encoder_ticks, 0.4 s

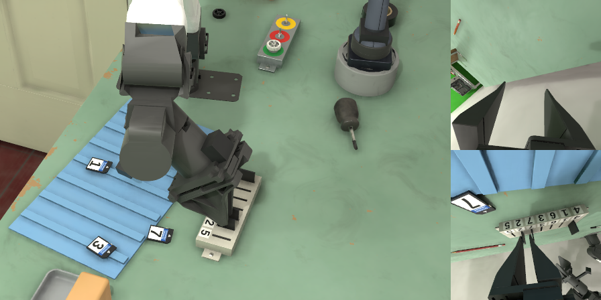R joints 4 5 124 39 48 -69, 356 -196 34, 11 68 -72, -98 20 3, 14. L joints 2 -33 136 39 83 35, 305 244 119, 60 -15 -78, -35 83 -43, 75. Camera 984 -139 801, -70 -6 -71, -12 99 3
2093,2100,3464,2487,2593,1260,14,2074,1672,3593,2496,2992,2443,75

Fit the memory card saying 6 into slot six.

2097,2046,3440,2544,2595,1269,14,2074,1672,3593,2496,2992,2443,75
